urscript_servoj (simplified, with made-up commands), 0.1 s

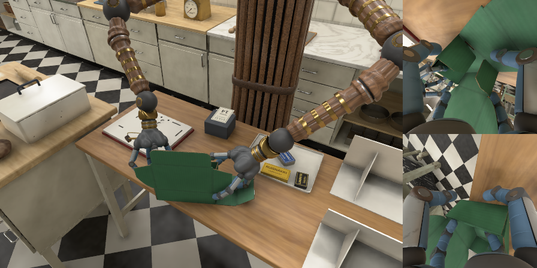R joints 47 79 -127 93 43 -25 -58, 767 -209 59, 49 29 -82, -70 69 -17, 79, tips 0 -49 179, 50 0 179, -2 49 178, -56 -1 179. L joints 37 80 -131 91 127 -5 -60, 697 29 68, 26 -68 -69, -18 66 -73, 133, tips 0 69 179, 86 0 178, 0 -83 179, -85 1 178. Torso joints 517. Base. Camera 1333 276 863, -69 -33 -65, -41 91 -3
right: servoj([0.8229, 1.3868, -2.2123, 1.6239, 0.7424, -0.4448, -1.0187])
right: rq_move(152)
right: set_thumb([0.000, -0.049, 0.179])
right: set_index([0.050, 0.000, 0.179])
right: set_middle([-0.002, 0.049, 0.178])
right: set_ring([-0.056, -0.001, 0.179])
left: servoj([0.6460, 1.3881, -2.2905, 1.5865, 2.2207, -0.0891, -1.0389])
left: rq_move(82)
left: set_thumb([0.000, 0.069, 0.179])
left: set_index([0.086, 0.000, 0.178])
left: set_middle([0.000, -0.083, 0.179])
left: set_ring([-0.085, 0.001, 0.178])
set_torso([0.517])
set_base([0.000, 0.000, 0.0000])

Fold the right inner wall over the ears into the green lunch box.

right: servoj([0.7873, 1.3985, -2.2337, 1.5948, 0.7814, -0.4624, -1.0257])
right: rq_move(171)
right: set_thumb([0.000, -0.049, 0.178])
right: set_index([0.050, 0.001, 0.178])
right: set_middle([0.009, 0.044, 0.177])
right: set_ring([-0.043, 0.002, 0.179])
left: servoj([0.6506, 1.3744, -2.2832, 1.5771, 2.2155, -0.1041, -1.0492])
left: rq_move(60)
left: set_thumb([0.000, 0.086, 0.178])
left: set_index([0.083, 0.000, 0.178])
left: set_middle([0.000, -0.084, 0.179])
left: set_ring([-0.082, 0.000, 0.179])
set_torso([0.516])
set_base([0.000, 0.000, 0.0002])
